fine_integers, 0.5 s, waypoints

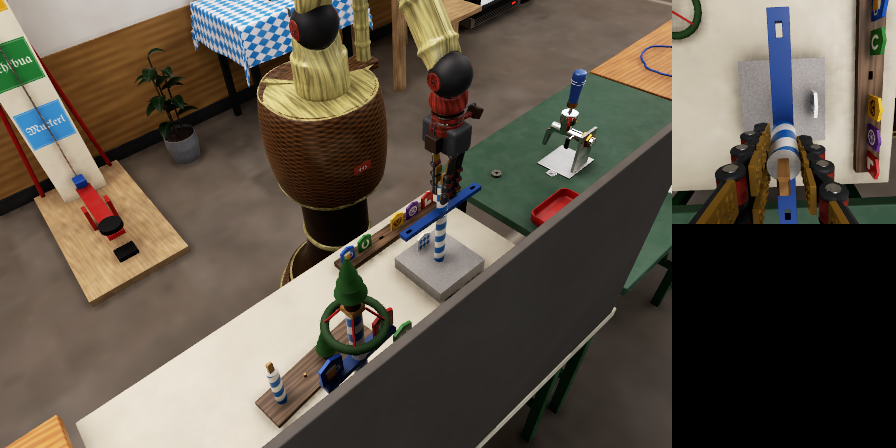R 558 -25 271, 0 0 -100, -100 -7 0, 23. Base. Camera 1168 -638 1012, -63 34 -69, 56 82 -10
55754,-2509,27089,22958,-21391,-36,2257,0,0,0

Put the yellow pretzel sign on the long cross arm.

55745,-2504,27366,22941,-21374,-54,4308,-10,0,-1
